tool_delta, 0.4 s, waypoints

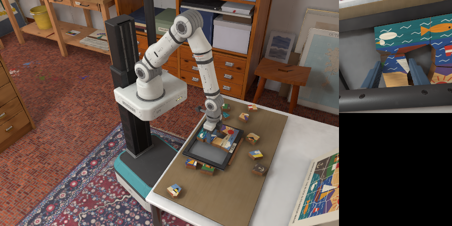R 173 1029 1009, 0 100 -1, 56 1 83, 51. Base. Camera 1078, -3 65 76, 100 4 0

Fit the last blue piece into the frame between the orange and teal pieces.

R500500503500500500488 B500500500
